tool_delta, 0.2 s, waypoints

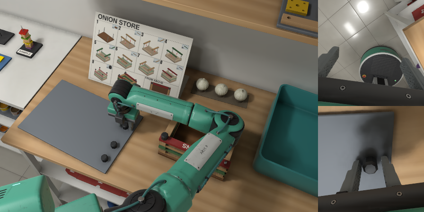R -110 1035 645, 1 100 -1, 94 -1 -34, 36. L -701 849 521, 0 100 0, 91 0 40, 110. Base. Camera 1060, 2 81 58, 100 -2 0

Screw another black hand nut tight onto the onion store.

R500500498500500500464 L500501500500500500500 B500500500
